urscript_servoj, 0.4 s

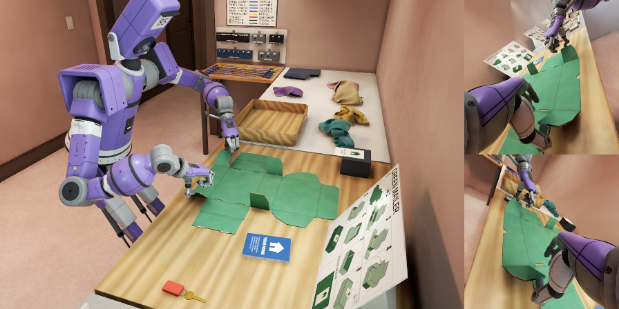R joints 29 36 -5 125 62 -75 -28, 419 -154 55, 10 13 -99, 55 82 17, 30, tips 15 16 107, 16 78 108, 6 44 74, -10 40 66. L joints 53 68 -47 126 67 -40 -6, 415 151 55, 10 -13 -99, -57 80 -17, 31, tips 14 -15 107, 16 -78 108, 6 -44 74, -10 -40 66. Torso joints 413. Base. Camera 843 -1032 701, -29 84 -46, 94 33 -1
servoj([0.5109, 0.6215, -0.0842, 2.1789, 1.0874, -1.3112, -0.4860]) # right
rq_move(175) # right
set_thumb([0.015, 0.016, 0.107]) # right
set_index([0.016, 0.078, 0.108]) # right
set_middle([0.006, 0.044, 0.074]) # right
set_ring([-0.010, 0.040, 0.066]) # right
servoj([0.9246, 1.1858, -0.8219, 2.2020, 1.1619, -0.6997, -0.1130]) # left
rq_move(174) # left
set_thumb([0.014, -0.015, 0.107]) # left
set_index([0.016, -0.078, 0.108]) # left
set_middle([0.006, -0.044, 0.074]) # left
set_ring([-0.010, -0.040, 0.066]) # left
set_torso([0.413])
set_base([0.000, 0.000, 0.0000])

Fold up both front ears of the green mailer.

servoj([0.5926, 0.5050, -0.2469, 2.2405, 0.8882, -1.3511, -0.3144]) # right
rq_move(181) # right
set_thumb([0.020, 0.018, 0.106]) # right
set_middle([0.006, 0.044, 0.075]) # right
set_ring([-0.010, 0.040, 0.067]) # right
servoj([0.9635, 0.9751, -0.8390, 2.2538, 0.9115, -0.8813, 0.1236]) # left
rq_move(180) # left
set_thumb([0.021, -0.018, 0.105]) # left
set_index([0.016, -0.078, 0.107]) # left
set_middle([0.006, -0.044, 0.075]) # left
set_ring([-0.010, -0.040, 0.067]) # left
set_base([0.000, 0.000, -0.0001])
